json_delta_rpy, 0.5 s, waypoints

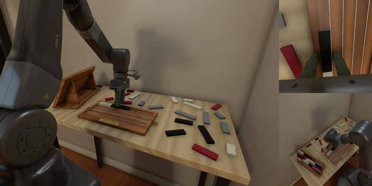R 477 43 37, -15 -2 -99, -98 -14 15, 35. Base. Camera -20 -363 342, 80 47 -37, 51 -86 0

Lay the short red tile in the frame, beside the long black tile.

{"arm": {"position": {"x": 33.7, "y": 70.6, "z": 29.8}, "rotation": {"roll": 2.2, "pitch": -5.1, "yaw": 24.7}}, "base": {"forward": 0.0, "left": 0.1, "turn_left": 0.0}}
